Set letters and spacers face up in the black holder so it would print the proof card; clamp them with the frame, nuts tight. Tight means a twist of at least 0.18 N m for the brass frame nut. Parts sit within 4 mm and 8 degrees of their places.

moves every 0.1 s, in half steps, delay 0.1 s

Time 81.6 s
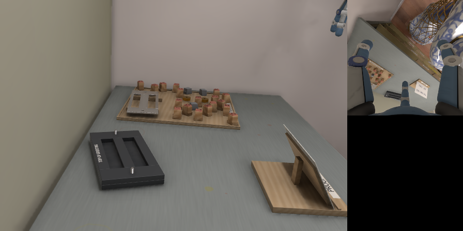C519 R628521520500600501522501402142t500418647i571541647m429541647e692446470

hold
B502502494
B508506479
B516510461
B522513447
B525515442
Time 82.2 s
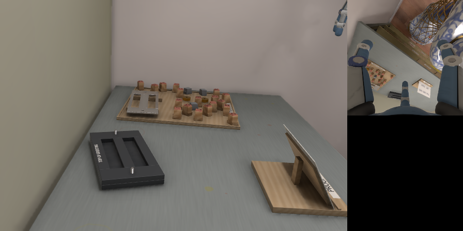C519 R630521520500600501512501401142t500418647i571541647m429541647e688446464

B522514447
B517510460
B509505479
hold
hold
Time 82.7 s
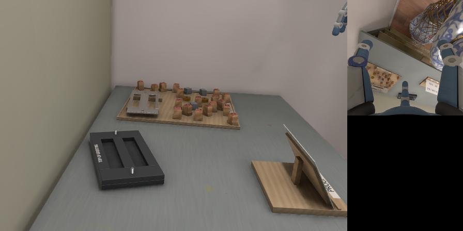C519 R631521521500600501500501400142t500418647i571541647m429541647e682446458

hold
hold
hold
hold
hold
R492494503503502499500
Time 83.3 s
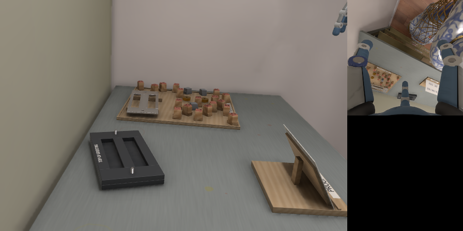C519 R631521521500600501500501400142t500418647i571541647m429541647e682446458

R475484509507508499500
R451474515512516498500
R425464519515522500500
R399456520522526500500
R369452514524530503500
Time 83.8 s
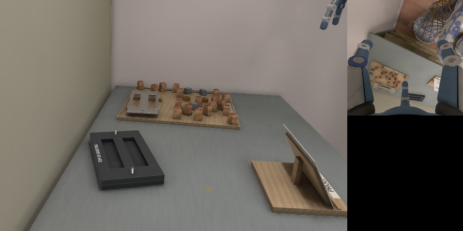C519 R619514524502599510488510401142t500418647i571541647m429541647e669443457

R338456499527534509500
R309466481525534512500
R286482459523534518500
R269506430516534524500e362524483
R264532400510532530500e364538484
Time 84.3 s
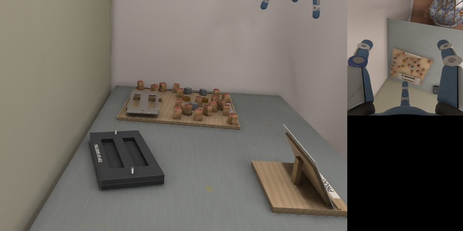C519 R571506520499595531457527414142t500418647i571541647m429541647e635444454

R270560375500530532500e367552481
R281584347491530533500e369564477
R304604328482532529500e378574477
R333616320472534526500e391582475
R364622320467534523500e407586475
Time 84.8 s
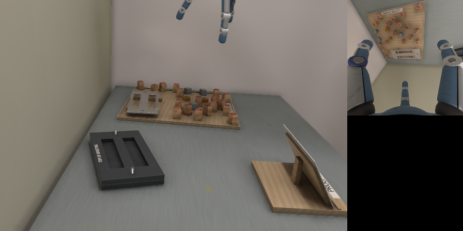C519 R514526481485595528428509431142t500418647i571541647m429541647e601463448

R391620327464534520500e421584477
R418612340462534513500e435582480
R442598360464532509500e447572483
R458582384468528504500e464564488
R474562410473522502500e473550491
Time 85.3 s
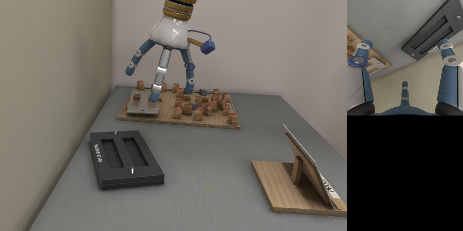C519 R491555439479598504411483458142t500418647i571541647m429541647e583485442

R484544438480516501500
R491524464487510501500
R495508485
hold
hold
